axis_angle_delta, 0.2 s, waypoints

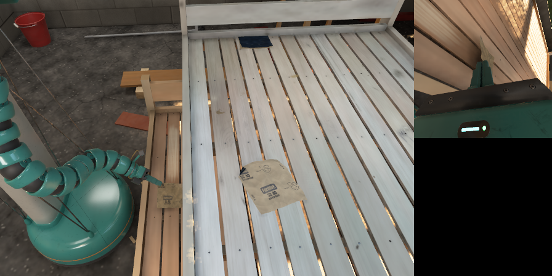R 476 -101 64, 78 -16 -61, 48 -48 74, 1. Camera 661 -841 1144, 3 68 -73, 100 -6 -1

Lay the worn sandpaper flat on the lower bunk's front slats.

position: -0.5 1.0 -2.3; rotation: 0.43 0.88 0.20 0.3; gripper: 0.0
